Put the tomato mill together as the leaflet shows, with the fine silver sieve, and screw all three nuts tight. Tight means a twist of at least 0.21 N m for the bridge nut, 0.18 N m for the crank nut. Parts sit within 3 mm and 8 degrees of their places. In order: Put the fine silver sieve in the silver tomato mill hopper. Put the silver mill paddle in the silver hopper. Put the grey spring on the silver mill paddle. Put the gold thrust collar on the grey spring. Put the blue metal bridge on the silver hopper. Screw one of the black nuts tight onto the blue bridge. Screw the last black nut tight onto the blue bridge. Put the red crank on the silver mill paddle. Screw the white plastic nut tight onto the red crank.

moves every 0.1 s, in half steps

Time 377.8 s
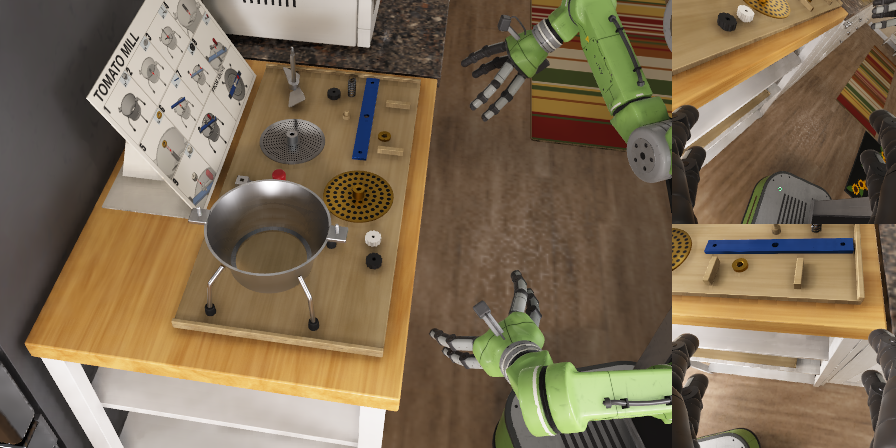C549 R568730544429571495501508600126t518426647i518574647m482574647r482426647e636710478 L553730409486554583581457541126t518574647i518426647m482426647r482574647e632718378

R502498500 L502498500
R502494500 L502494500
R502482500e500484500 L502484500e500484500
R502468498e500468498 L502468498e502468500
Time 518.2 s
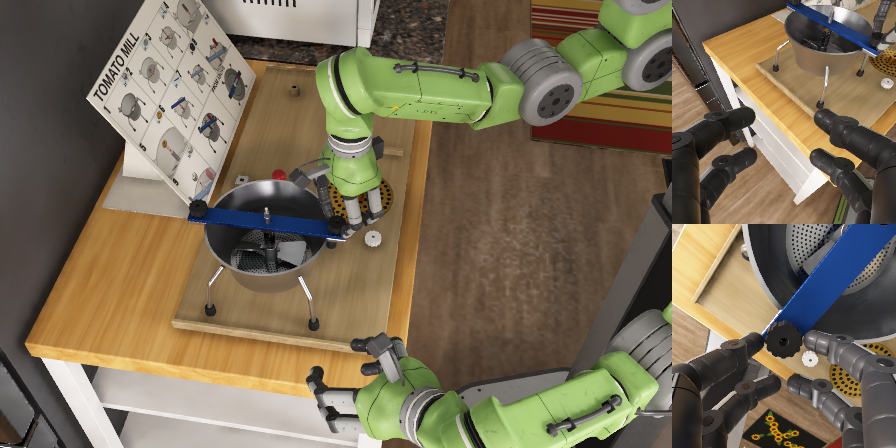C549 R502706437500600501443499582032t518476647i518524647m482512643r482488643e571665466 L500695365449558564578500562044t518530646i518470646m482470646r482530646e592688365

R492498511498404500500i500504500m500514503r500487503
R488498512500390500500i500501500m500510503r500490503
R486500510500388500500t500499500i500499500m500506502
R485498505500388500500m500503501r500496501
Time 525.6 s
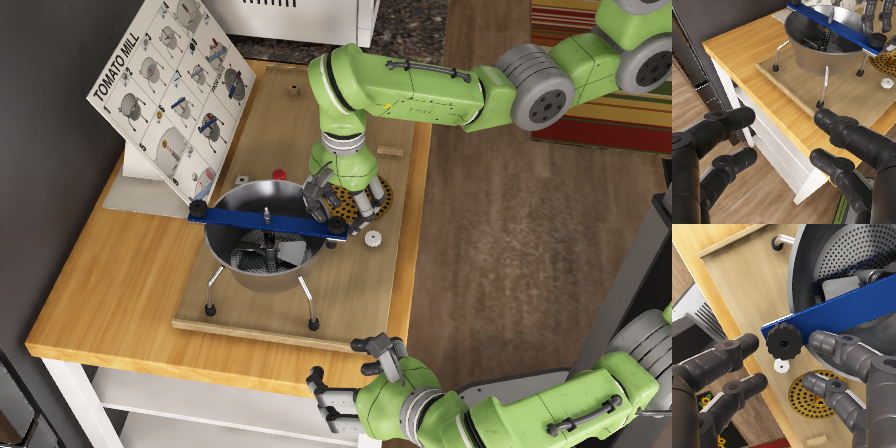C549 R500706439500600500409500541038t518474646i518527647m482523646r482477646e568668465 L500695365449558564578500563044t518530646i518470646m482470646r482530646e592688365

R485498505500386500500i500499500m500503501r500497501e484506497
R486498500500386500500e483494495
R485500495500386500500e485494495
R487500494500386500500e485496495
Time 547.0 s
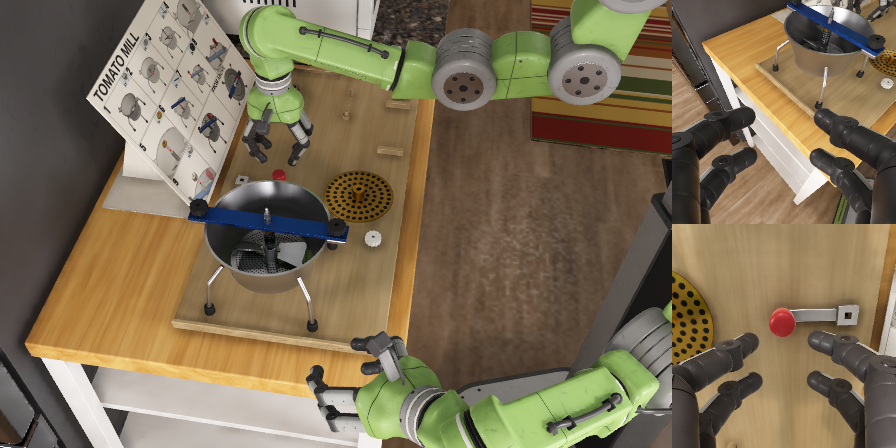C549 R472728496500600500402500517037t518474647i518526647m482527647r482474646e548674484 L500695365449558564578500562044t518530646i518470646m482470646r482530646e592687365

hold
R502516498
R502532498
R504542499
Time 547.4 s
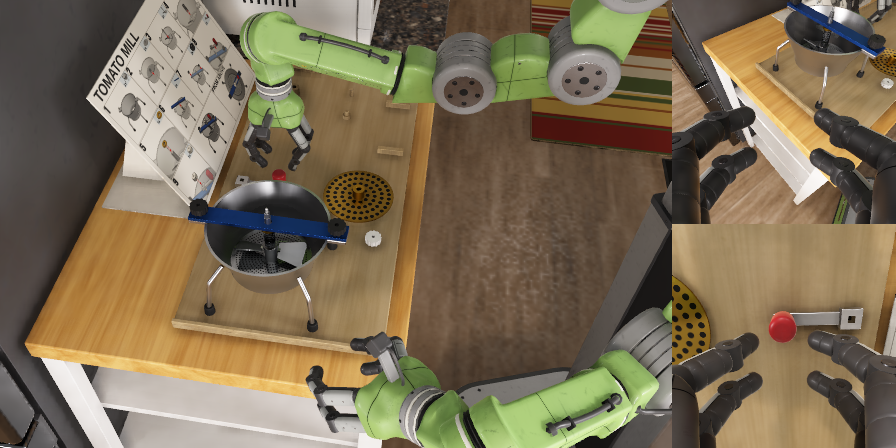C549 R472731495500600500402500517037t518474647i518526647m482527647r482474646e548675484 L500695365449558564578500562044t518530646i518470646m482470646r482530646e592687365

R502540498502498502500
R504532499
R502522498500500502500
R502510500
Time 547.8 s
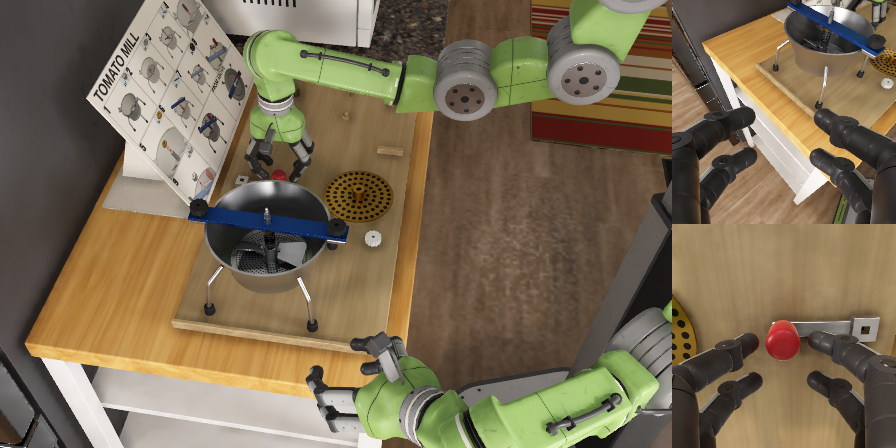C549 R472739495500600500401500517037t518474647i518526647m482527647r482474646e549678483 L500695365449558564578500562044t518530646i518470646m482470646r482530646e592687365

R502502500
hold
Rt500505500i500494500m500494500r500505500
Rt500511500i500488500m500489500r500511500
Rt500512500i500488500m500488500r500512500
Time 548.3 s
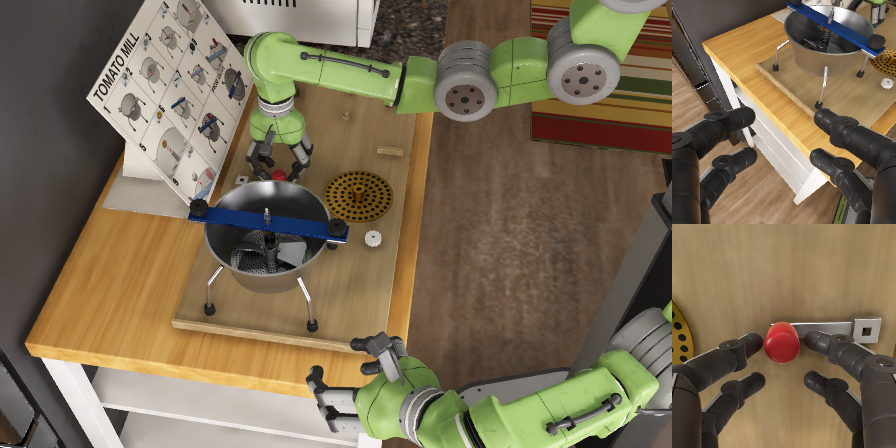C549 R472739495499600500401499517027t518479647i518521647m482522647r482478647e549678483 L500695365449558564578500562044t518530646i518470646m482470646r482530646e592687365

Rt500503499i500494498m500494499r500505499
Rt500510495i500483492m500486494r500514494
Rt500519490i500470484m500475486r500525486
R502498500t500525487i500465480m500471482r500529482
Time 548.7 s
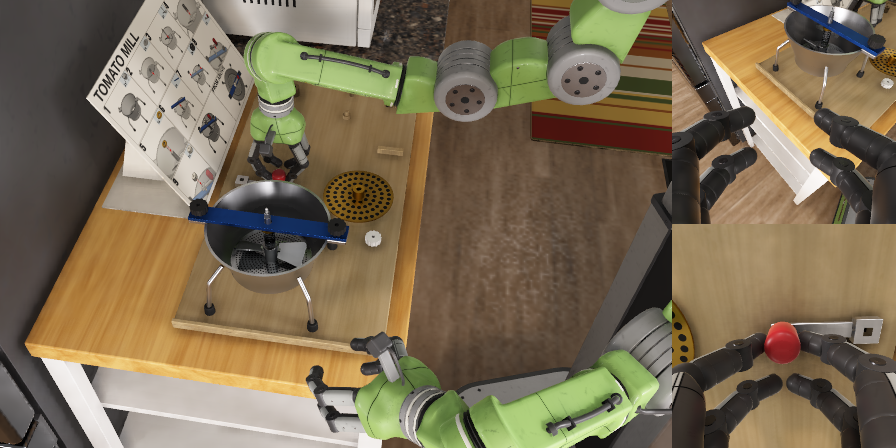C549 R472739495499600500401499517019t518482646i518517646m482506641r482494641e549678483 L500695365449558564578500562044t518530646i518470646m482470646r482530646e592687365

Rm500480488r500520488
Rt500526488i500463480m500478488r500522488
hold
hold
R502478500
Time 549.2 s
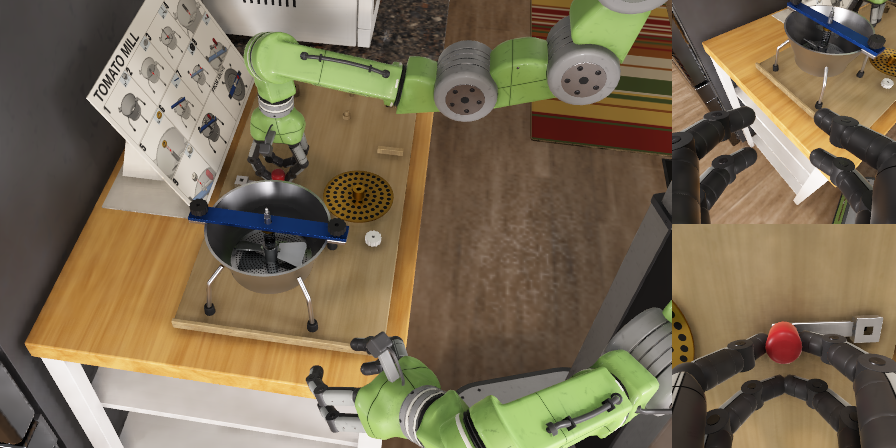C549 R472739495499600500401499517018t518483646i518517646m482505642r482495641e549678483 L500695365449558564578500562044t518530646i518470646m482470646r482530646e592687365

R502456498e496490499
R505436497e494486499
R508426489
R512416478
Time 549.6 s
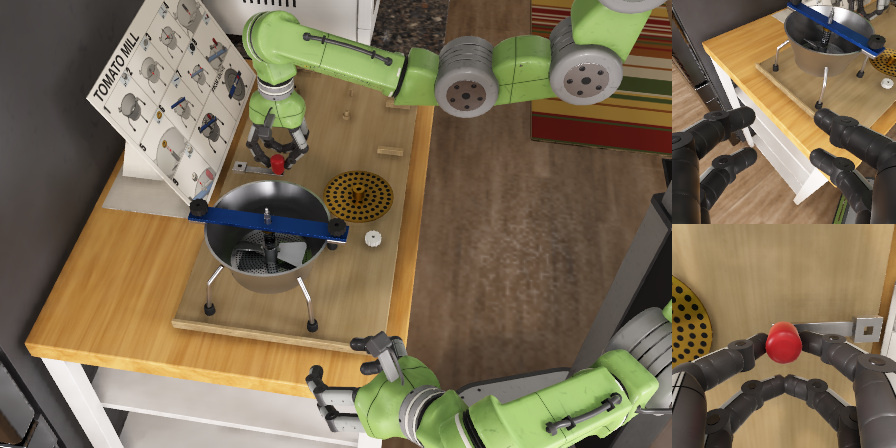C549 R473727494499600500401499517018t518483646i518517646m482505642r482495641e549676483 L500695365449558564578500562044t518530646i518470646m482470646r482530646e592687365

R518410465500502498500
R522406455
R525406450
R528412444
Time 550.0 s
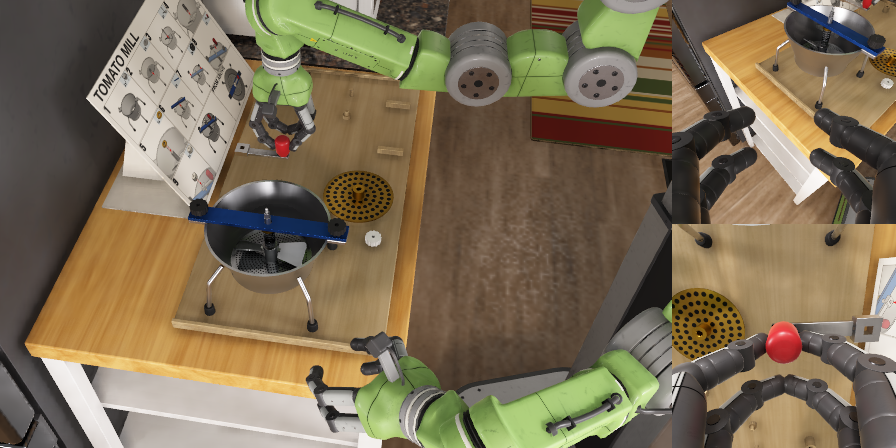C549 R477709486499600500402499518018t518483646i518517646m482505642r482495641e552667480 L500695365449558564578500562044t518530646i518470646m482470646r482530646e592687365

R531420436498502498500
R535436429
R538454423e521470473
R539472417e521490471
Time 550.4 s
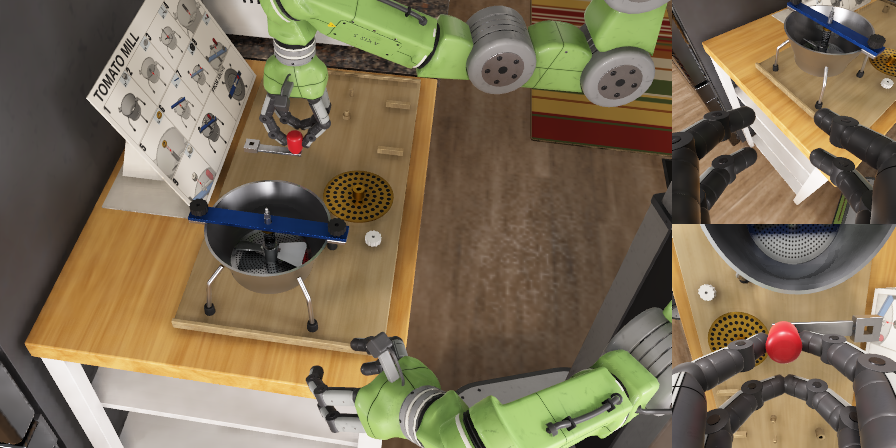C549 R483695471499600500402499518018t518483646i518517646m482505642r482495641e557658474 L500695365449558564578500562044t518530646i518470646m482470646r482530646e592687365

R539488415e521500473
R536496419e519502475
R533498425e516504476
R521500439e505504481
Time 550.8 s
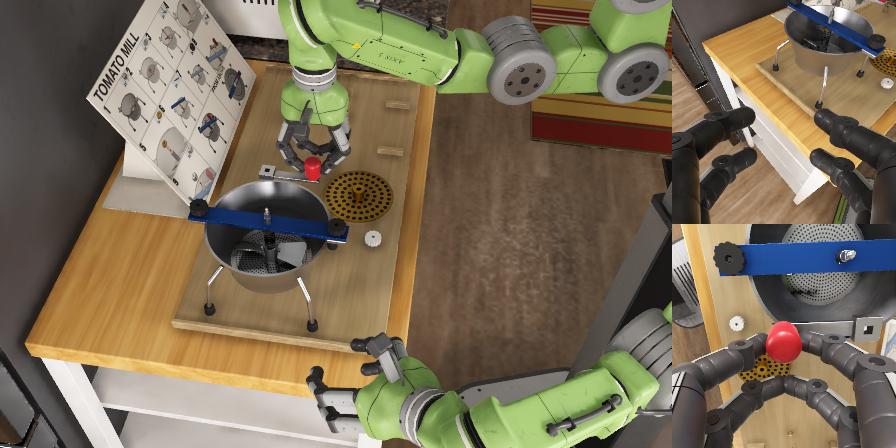C549 R490693456499600500402499518018t518483646i518517646m482505642r482495641e562659469 L500695365449558564578500562044t518530646i518470646m482470646r482530646e592688365

R506500452e495500483
R498502463e488498486
R497502469
R499500482
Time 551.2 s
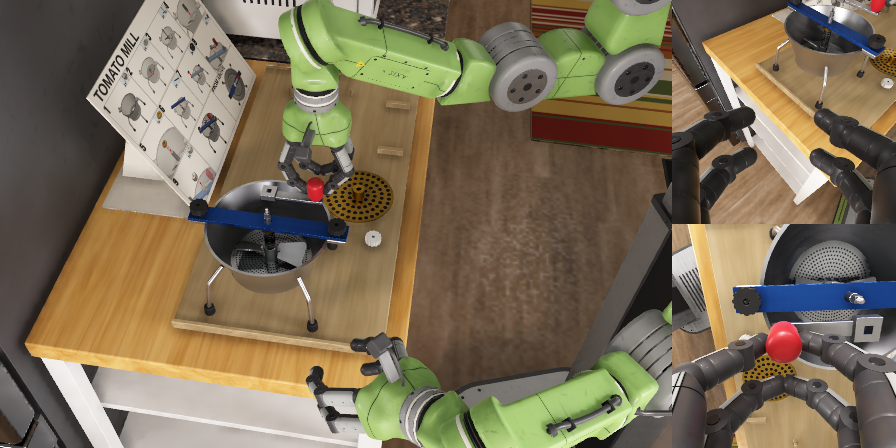C549 R491694445500600500402500519018t518483646i518517646m482505642r482495641e560658466 L500695365449558564578500563044t518530646i518470646m482470646r482530646e592688365

hold
hold
hold
hold
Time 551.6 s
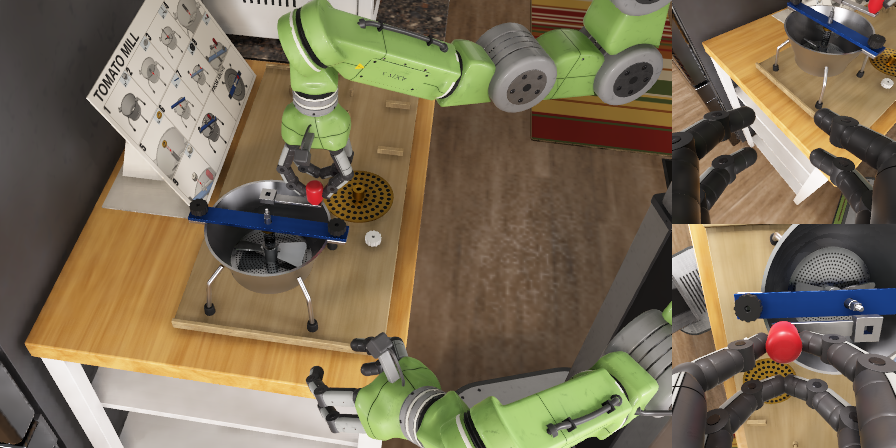C549 R491694444500600500402500518018t518483646i518517646m482505642r482495641e560658465 L500695365449558564578500562044t518530646i518470646m482470646r482530646e592688365

hold
R500500502
hold
R502500502
hold
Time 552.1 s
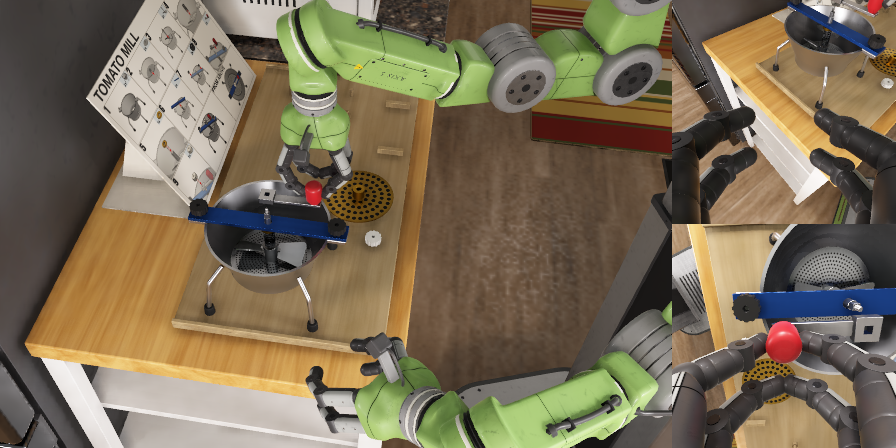C549 R490694444500600500402500518018t518483646i518517646m482505642r482495641e560658465 L500695365449558564578500562044t518530646i518470646m482470646r482530646e592688365

hold
R503500494
R500500486502502500500
R499502482
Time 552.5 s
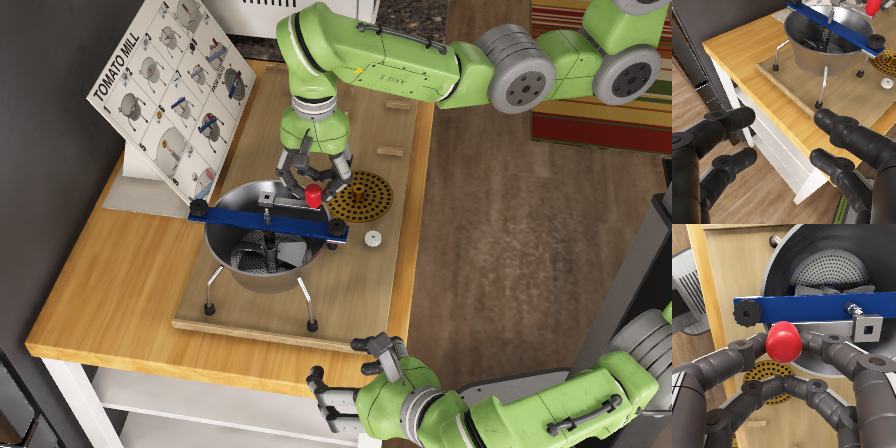C549 R490694442500600501402500519018t518483646i518517646m482505642r482495641e560658465 L500695365449558564578500563044t518530646i518470646m482470646r482530646e592688365

R501502484502500502500
R502500490
hold
hold
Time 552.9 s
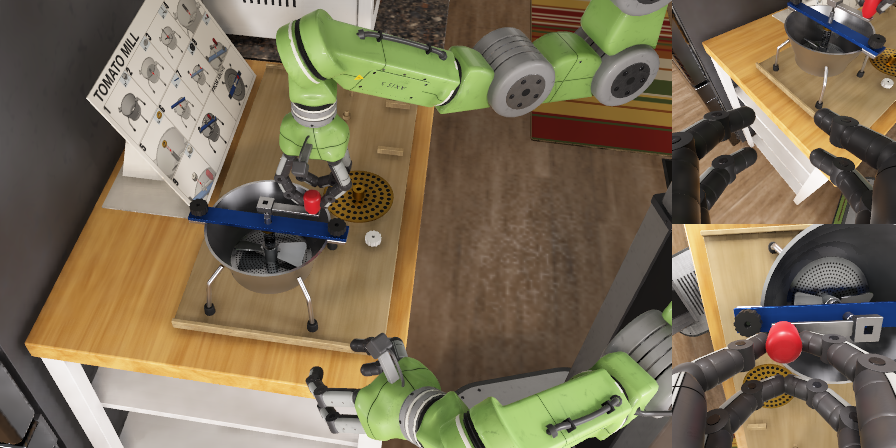C549 R490695440499600501402499519018t518483646i518517646m482505642r482495641e559659464 L500695365449558564578500562044t518530646i518470646m482470646r482530646e592688365

hold
R504500503
R504504503
R504508501
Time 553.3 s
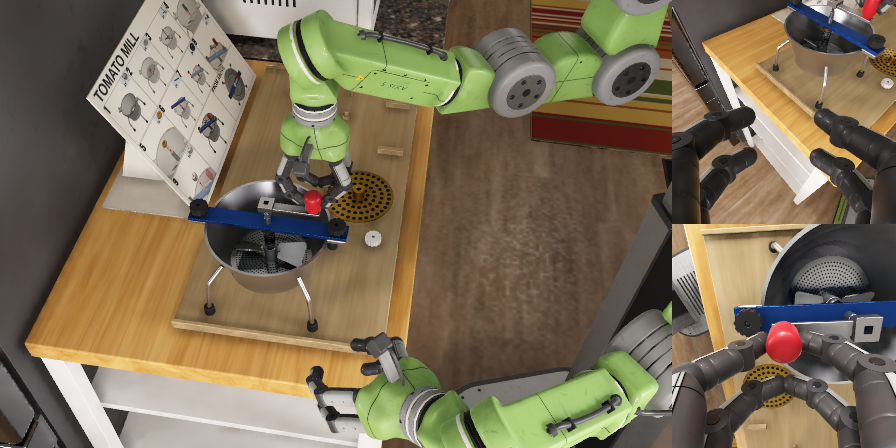C549 R490696441499600501402499519018t518483646i518517646m482505642r482495641e560659464 L500695365449558564578500562044t518530646i518470646m482470646r482530646e592688365

R504508501
R502508500
R502508502i499463479
hold
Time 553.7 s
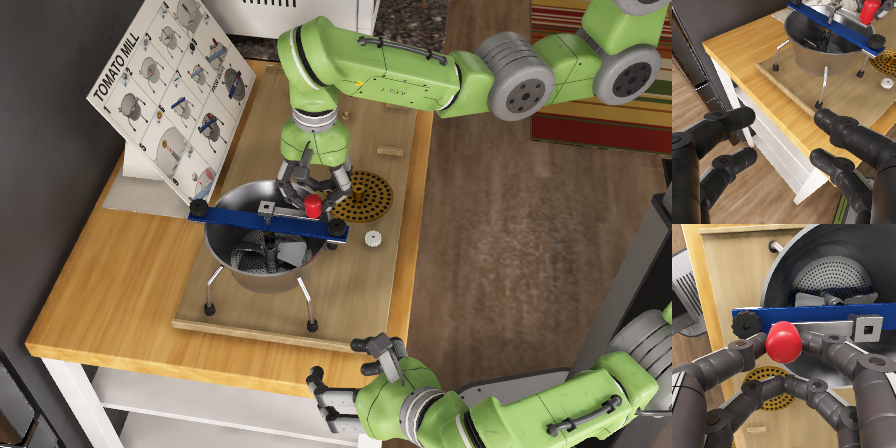C549 R490698440499600501402499519018t518483646i518517646m482505642r482495641e560661464 L500695365449558564578500562044t518530646i518470646m482470646r482530646e592688365

hold
hold
R502500500
R502502500
R502504500
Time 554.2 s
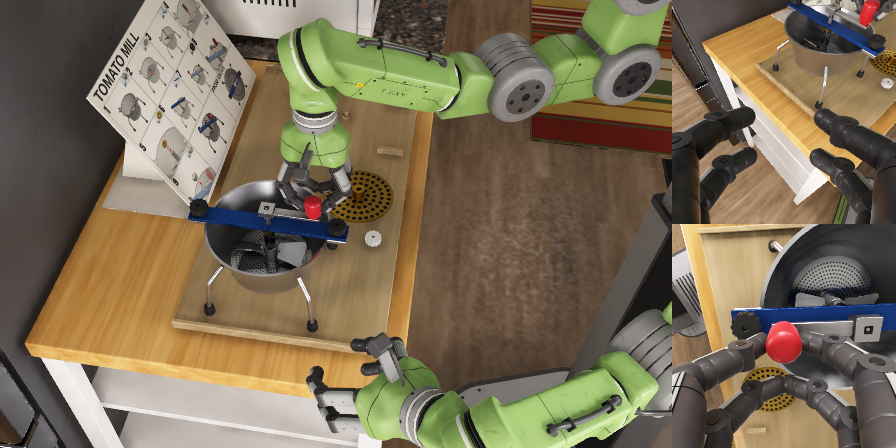C549 R490698440499600501402499519018t518483646i518517646m482505642r482495641e560661464 L500695365449558564578500562044t518530646i518470646m482470646r482530646e592688365

R502506500
R502510500
R502510500
hold
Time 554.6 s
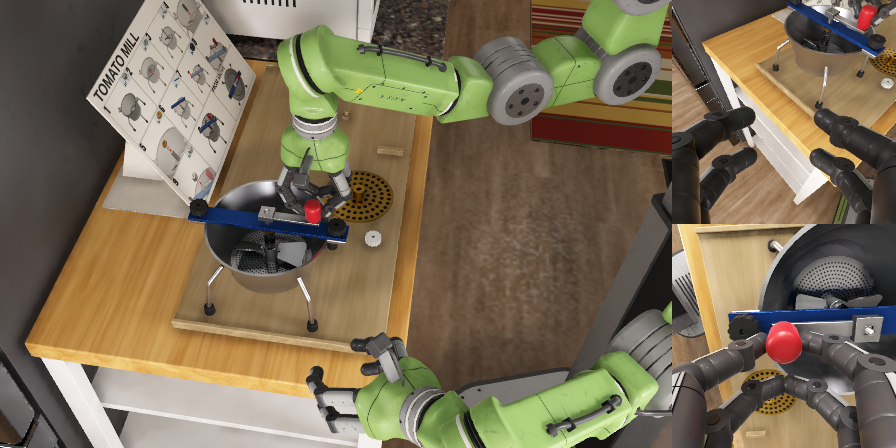C549 R490700440499600501402499519018t518483646i518517646m482505642r482495641e560663464 L500695365449558564578500562044t518530646i518470646m482470646r482530646e592688365

R504500503
hold
hold
Rt501519491i499470485m500483490r500517490
Rt500507497i500489496m500494497r500506497
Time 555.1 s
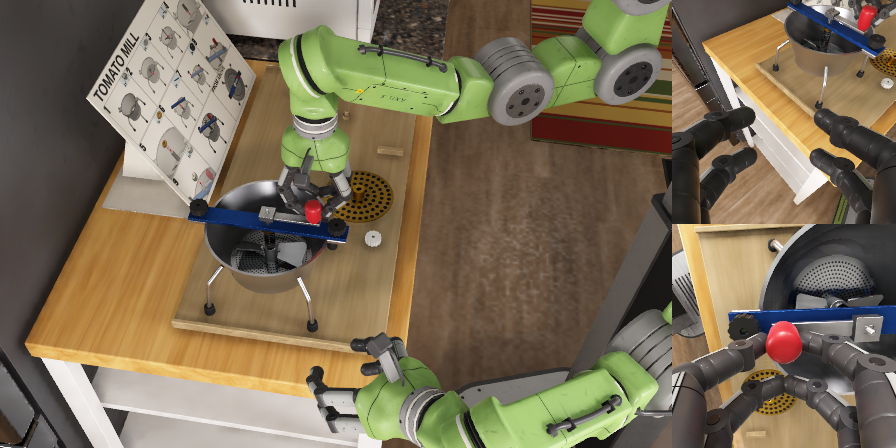C549 R490700440499600501402499519018t518483646i518517646m482505642r482495641e560663464 L500695365449558564578500562044t518530646i518470646m482470646r482530646e592688365

Rt500499500i500501500m500501500r500499500
Ri500501500m500501500r500499500
Rt500499500i500501500m500501500r500499500
Rt500498500i500501500m500502500r500498500
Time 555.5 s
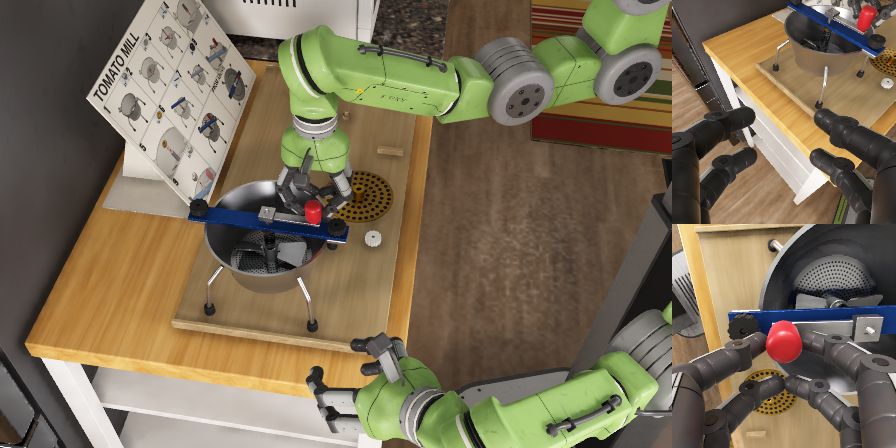C549 R490700440499600501402499519023t518481646i518520647m482507642r482493642e560663464 L500695365449558564578500562044t518530646i518470646m482470646r482530646e592688365

Rt500494500i500505500m500508501r500492501
Rt500490500i500509500m500516503r500484503
Ri500507500m500516504r500484504
Rt500497501m500512503r500488503
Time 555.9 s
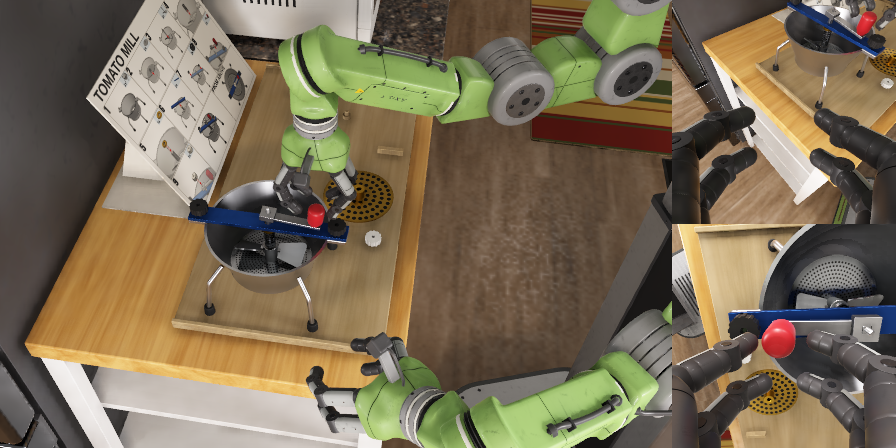C549 R490700440499600501402499519039t518472646i518527647m482521645r482479645e560663464 L500695365449558564578500562044t518530646i518470646m482470646r482530646e592688365

hold
Rm500504501r500496501
Rm500502500
hold
R501498504
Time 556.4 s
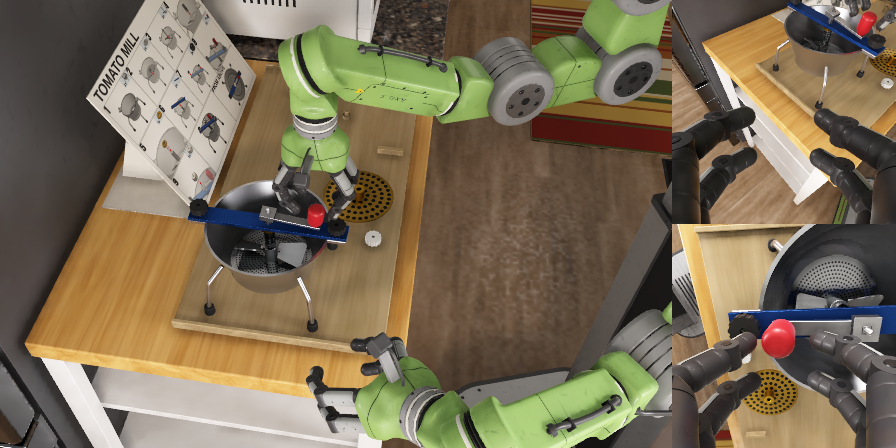C549 R490700440499600501402499519040t518472647i518528647m482527647r482473647e560663464 L500695365449558564578500562044t518530646i518470646m482470646r482530646e592688365

R505496519
R510496536500498500500
R515498551500484498500
R516500558500466498500t500501500i500499500r500501500
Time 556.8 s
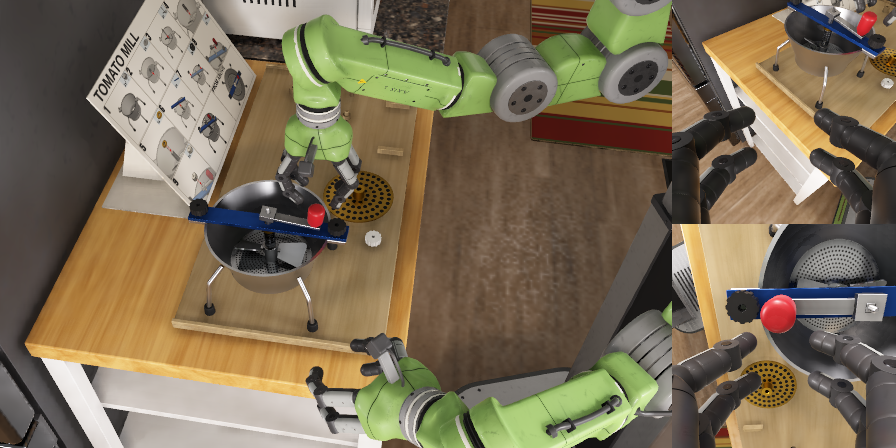C549 R492700447499600501401499514040t518472647i518528647m482527646r482472647e562663467 L500695365449558564578500562044t518530646i518470646m482470646r482530646e592688365

R520506562500442498500
R522512563498422500500t500501500
R525520557498410498500m500499500
R526528549500404498500
